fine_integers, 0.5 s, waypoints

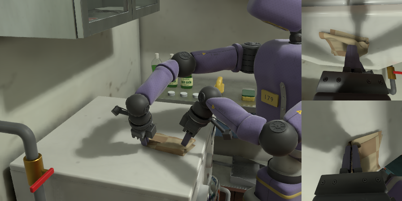R 431 -212 873, -29 -36 -89, -77 -47 44, 2. L 334 -123 885, 19 -36 -91, 83 55 -4, 0. Camera 813 580 1358, -42 -83 -37, -89 46 -2
43119,-21154,87252,23470,-12637,-1107,225,33412,-12346,88516,12984,24479,-3338,0

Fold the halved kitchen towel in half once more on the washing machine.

43125,-21156,87233,23459,-12645,-1103,0,33884,-11966,86882,12929,24347,-2687,0
